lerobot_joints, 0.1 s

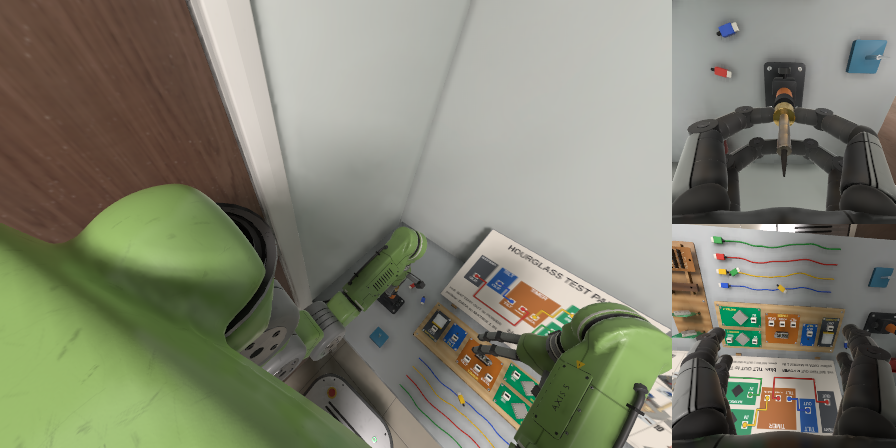R joints -1 -40 93 65 109 160 21, 416 -190 235, 0 0 -100, 0 100 0, 126, tips 18 -74 147, 18 74 147, -18 74 147, -18 -74 147. L joints -8 -1 24 86 126 140 129, 477 142 87, 0 0 -100, -100 9 0, 14, tips 18 15 130, 18 -15 130, -18 -6 127, -18 6 127. Torso joints 808. Base. Camera 90 51 838, 48 43 -77, 66 -75 0
{"right_j1.pos": -1.4, "right_j2.pos": -40.2, "right_j3.pos": 92.7, "right_j4.pos": 64.6, "right_j5.pos": 109.1, "right_j6.pos": 160.3, "right_j7.pos": 20.5, "right_grip.pos": 100, "right_thumb_x.pos": 18.4, "right_thumb_y.pos": -73.9, "right_thumb_z.pos": 146.7, "right_index_x.pos": 18.4, "right_index_y.pos": 73.7, "right_index_z.pos": 146.7, "right_middle_x.pos": -18.4, "right_middle_y.pos": 73.7, "right_middle_z.pos": 146.7, "right_ring_x.pos": -18.4, "right_ring_y.pos": -73.7, "right_ring_z.pos": 146.7, "left_j1.pos": -8.0, "left_j2.pos": -0.6, "left_j3.pos": 23.9, "left_j4.pos": 85.6, "left_j5.pos": 126.2, "left_j6.pos": 139.7, "left_j7.pos": 129.3, "left_grip.pos": 11, "left_thumb_x.pos": 18.5, "left_thumb_y.pos": 14.7, "left_thumb_z.pos": 130.4, "left_index_x.pos": 18.4, "left_index_y.pos": -15.5, "left_index_z.pos": 130.3, "left_middle_x.pos": -18.4, "left_middle_y.pos": -6.3, "left_middle_z.pos": 126.8, "left_ring_x.pos": -18.4, "left_ring_y.pos": 6.4, "left_ring_z.pos": 126.5, "t1.pos": 807.8, "forward.pos": 0.0, "left.pos": 0.0, "turn_left.pos": 0.0}

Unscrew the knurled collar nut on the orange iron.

{"right_j1.pos": -1.4, "right_j2.pos": -40.1, "right_j3.pos": 92.7, "right_j4.pos": 64.5, "right_j5.pos": 109.1, "right_j6.pos": 160.3, "right_j7.pos": 20.5, "right_grip.pos": 100, "right_thumb_x.pos": 18.4, "right_thumb_y.pos": -73.8, "right_thumb_z.pos": 146.7, "right_index_x.pos": 18.4, "right_index_y.pos": 73.6, "right_index_z.pos": 146.7, "right_middle_x.pos": -18.4, "right_middle_y.pos": 73.6, "right_middle_z.pos": 146.7, "right_ring_x.pos": -18.4, "right_ring_y.pos": -73.6, "right_ring_z.pos": 146.7, "left_j1.pos": -8.1, "left_j2.pos": -0.5, "left_j3.pos": 22.9, "left_j4.pos": 86.7, "left_j5.pos": 125.7, "left_j6.pos": 140.3, "left_j7.pos": 137.5, "left_grip.pos": 10, "left_thumb_x.pos": 18.5, "left_thumb_y.pos": 15.7, "left_thumb_z.pos": 130.4, "left_index_x.pos": 18.4, "left_index_y.pos": -16.5, "left_index_z.pos": 130.3, "left_middle_x.pos": -18.4, "left_middle_y.pos": -7.3, "left_middle_z.pos": 126.8, "left_ring_x.pos": -18.4, "left_ring_y.pos": 7.4, "left_ring_z.pos": 126.5, "t1.pos": 807.7, "forward.pos": 0.0, "left.pos": -0.1, "turn_left.pos": 0.0}
